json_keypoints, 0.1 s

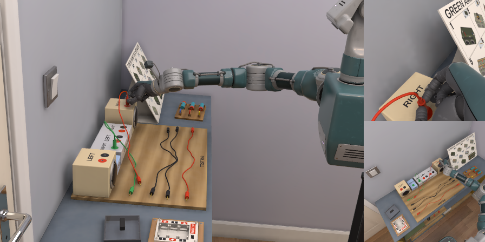R 770 -380 131, 68 23 -70, 37 -93 6, 2, tips 19 33 108, 19 55 109, 6 45 63, -10 43 57, -22 42 51. Base. Camera 378 1306 776, 10 -92 -38, -99 -13 6
{"arm": {"points": [688.3, -407.5, 214.6, 765.6, -369.7, 130.2, 773.8, -390.2, 131.5], "thumb": [18.8, 32.7, 107.6], "index": [18.6, 54.8, 109.2], "middle": [6.4, 44.8, 62.6], "ring": [-10.0, 42.5, 56.6], "little": [-22.2, 41.9, 51.3]}, "base": [0.0, 0.0, 0.000]}

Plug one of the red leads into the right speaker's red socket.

{"arm": {"points": [689.7, -406.7, 218.4, 766.4, -367.6, 133.9, 775.6, -390.6, 135.3], "thumb": [18.7, 30.1, 107.6], "index": [18.9, 56.1, 109.0], "middle": [6.4, 44.7, 62.4], "ring": [-10.1, 42.5, 56.5], "little": [-21.3, 41.2, 51.0]}, "base": [0.0, -0.2, 0.000]}
